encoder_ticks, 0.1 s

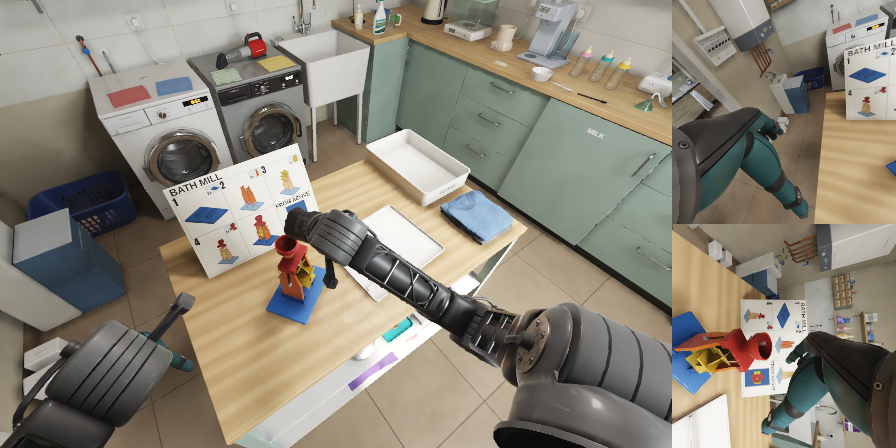R joints 0 28 4 132 -1 -87 -19, 480 -412 289, 14 -64 -75, 98 21 0, 63, tips 15 -6 124, 15 99 126, 6 44 74, -10 40 66. L joints 80 19 -82 104 45 -92 96, 527 -45 327, 1 -15 -99, -98 -20 2, 96, tips 15 12 123, 21 -106 124, 4 -106 125, -13 -107 122. Torso joints 580. Base. Camera 201 -66 821, 34 -56 -76, -85 -53 0
2052,2366,2093,3549,2042,1053,1830,63,15,-6,124,15,99,126,6,44,74,-10,40,66,2957,2259,1116,3230,2561,1001,3139,96,15,12,123,21,-106,124,4,-106,125,-13,-107,122,580,0,0,2048

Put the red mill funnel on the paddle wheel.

1961,2379,2192,3624,2097,1051,1809,63,15,-6,124,15,99,126,6,44,74,-10,40,66,2957,2259,1115,3230,2560,1001,3139,96,15,12,123,21,-106,124,4,-106,125,-13,-107,122,580,0,0,2048
